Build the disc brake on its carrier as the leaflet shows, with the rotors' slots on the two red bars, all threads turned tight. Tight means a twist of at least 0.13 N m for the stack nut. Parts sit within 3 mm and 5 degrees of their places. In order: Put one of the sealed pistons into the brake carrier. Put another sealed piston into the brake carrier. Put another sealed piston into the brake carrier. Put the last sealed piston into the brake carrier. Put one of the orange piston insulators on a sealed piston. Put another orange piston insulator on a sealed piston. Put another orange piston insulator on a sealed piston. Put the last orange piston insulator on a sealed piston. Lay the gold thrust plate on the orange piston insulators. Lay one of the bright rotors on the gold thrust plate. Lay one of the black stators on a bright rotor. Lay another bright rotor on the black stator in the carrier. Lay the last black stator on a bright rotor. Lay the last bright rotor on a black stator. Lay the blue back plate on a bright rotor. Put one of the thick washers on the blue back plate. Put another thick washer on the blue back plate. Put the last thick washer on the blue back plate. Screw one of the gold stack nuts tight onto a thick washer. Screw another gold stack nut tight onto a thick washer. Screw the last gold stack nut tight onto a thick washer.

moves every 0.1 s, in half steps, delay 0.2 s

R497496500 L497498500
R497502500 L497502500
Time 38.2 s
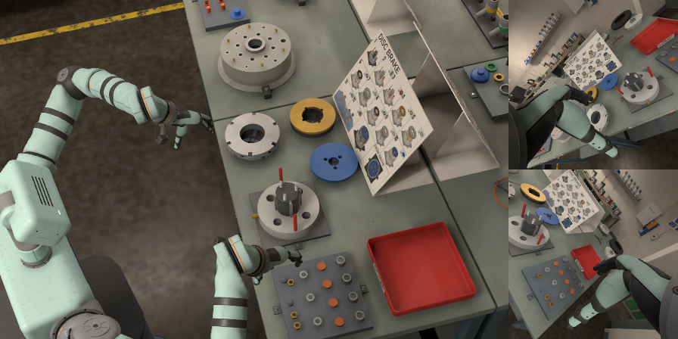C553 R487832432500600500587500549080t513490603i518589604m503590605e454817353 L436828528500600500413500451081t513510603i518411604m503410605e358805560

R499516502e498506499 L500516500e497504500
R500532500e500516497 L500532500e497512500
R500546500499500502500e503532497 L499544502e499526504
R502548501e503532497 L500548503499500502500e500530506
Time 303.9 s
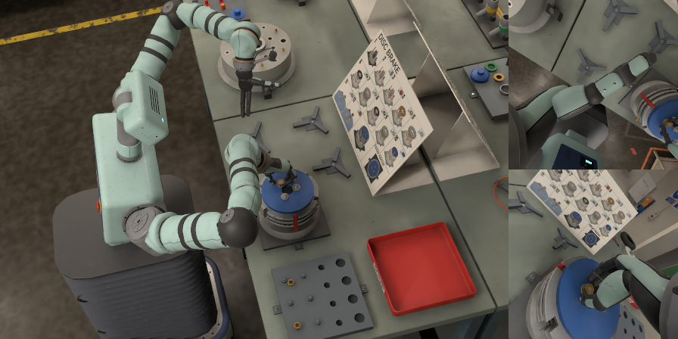C553 R490877526500600500599500516024t513521604i518558605m503558605e466813449 L468856576500541409519411459071t601496542i519411604m504415608e414829650

R498498499500516500500t500502500i500498500m500498500
R497498497500528500500t500504500i500496500m500495500
R498498499500522500500i500496500
R498496499500512500500t500503500i500496500m500495500
R498496499501506498500t500503500i500496500m500496500
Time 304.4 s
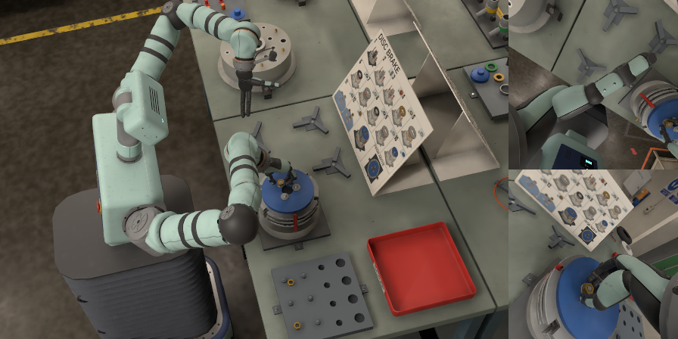C553 R490877526500600500600500505021t513522604i518556605m503556605e466812452 L468856576500541409519411459071t601496542i519411604m504415608e414829650

R498498499501510498500
R497498497500526500500t499503501m501500500
R498498499500548500500t500502499m500499499
R501498498500578500500t500506498i500495498m500496498
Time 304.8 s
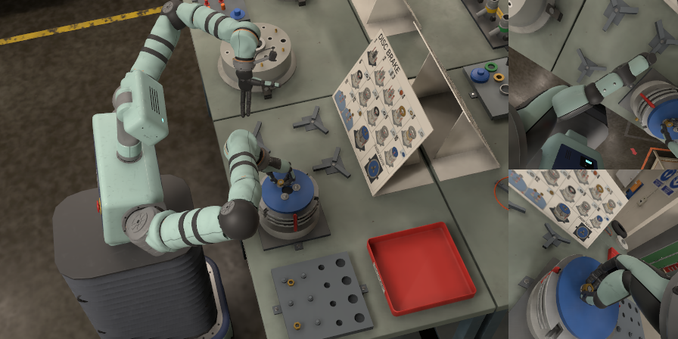C553 R490877526500600501600500497013t513526604i518552605m503551605e466811454 L468856576500541409519411459071t601496542i519411604m504415608e414829650

R500498497500602500500t501507497i500494498
R500498497500610500500t501508497
R500496497500612500500t501509497e512514574
R498496496500614500500t501511497i499495498m500496499
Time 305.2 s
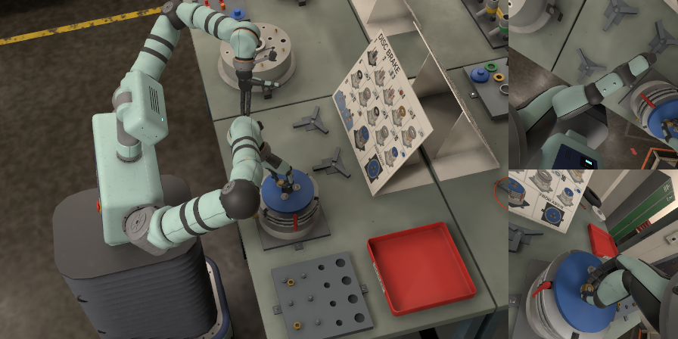C553 R490877526500600501583500444012t513526604i518550605m503551605e468809468 L468856577500541409519411459071t601496542i519411604m504415608e414829650

R498498496500612500500
R498498496500610500500t501511497i499494498m500495498
R497498495500612500500m501494498
R495498496500612500500i500493498
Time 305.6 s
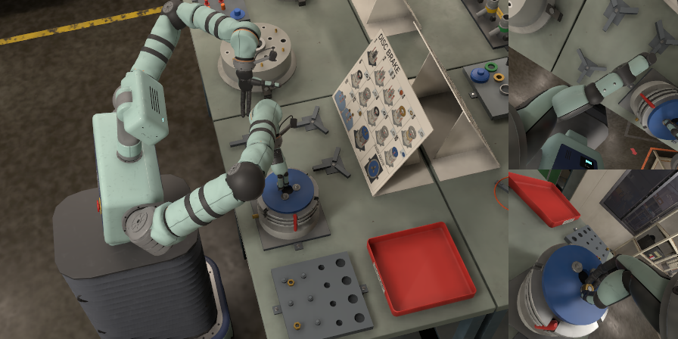C553 R491877525500600501511501401010t513527604i518550605m503551605e470812481 L468856577500541409519411459071t601496542i519411604m504415608e414829650

R497498497500612500500e536564473
R497498497500612500500
R495498496502612501500
R495498496503612500500
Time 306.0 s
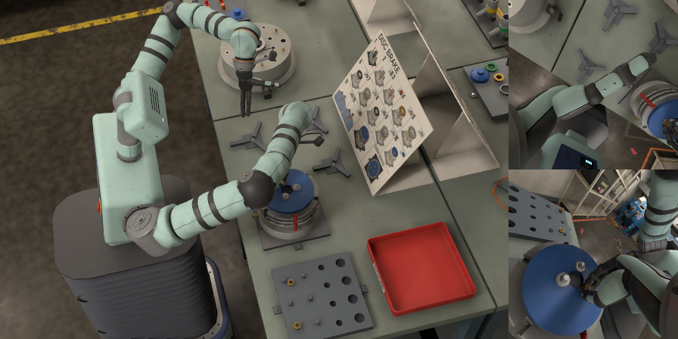C553 R490877525501600500431500427010t514528604i518550605m504551606e476823479 L468856576500541409518411459071t601496542i519411604m504415608e414829650

R497498497500612500500
R497498497500614500500
R496498499501610498500
R496498499503592500500
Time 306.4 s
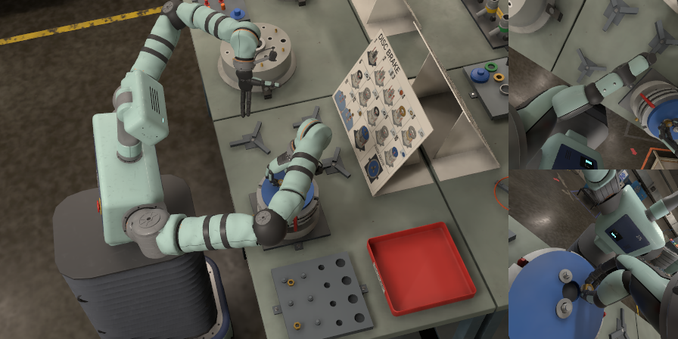C553 R490877525500600500400500505010t513527604i518549605m504551606e482841463 L468856576500541409519411459071t601496542i519411604m504415608e414829650

R498498499503568500500
R498498499503538500500
hold
hold
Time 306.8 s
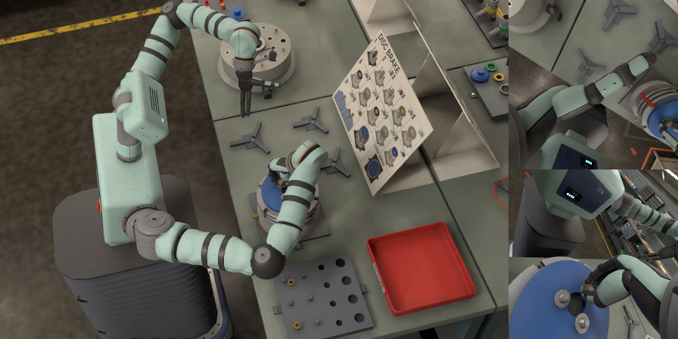C553 R490877525500600500423500564010t513527604i518549605m504552606e479851448 L468856576500541409519411459071t601496542i519411604m504415608e414829650

hold
hold
R498498499498498499500t501505498i499497499m500496498
R498498499498494499500t500499500i500499500m500499500
R499498502500482500500i500501500m500501500
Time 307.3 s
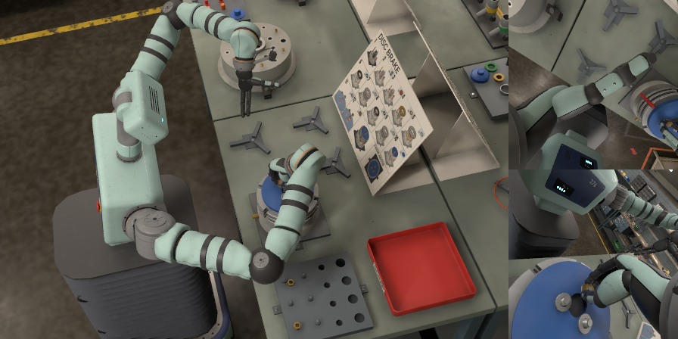C553 R490877525500600501430500572010t513528604i518549605m504552606e479851446 L468856577500541409519411459071t601496542i519411604m504415608e414829650

R499498502500468500500t500499500i500502500m500502500
R499498502500438500500t500498500i500502500m500503500
R499498502498410499500t499498500i500503500m500503500
R499496502500400497500t499495500i500506500m500505500
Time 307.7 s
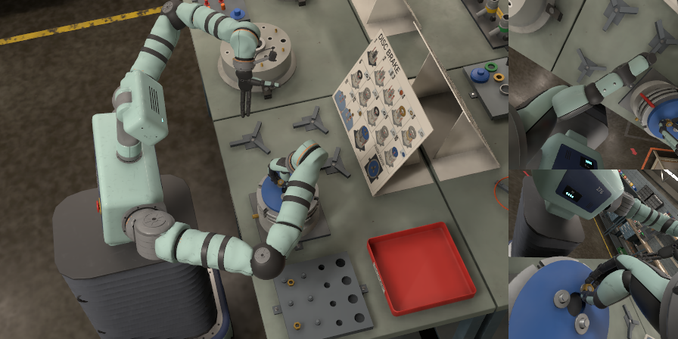C553 R490877525500600500421500561013t513526604i518551605m504552606e480850449 L468856576500541409519411459071t601496542i519411604m504415608e414829650

R497496500500400500500t499495500
R497496500498416499500t500497500
R498494499498438499500
R497496497498466499500
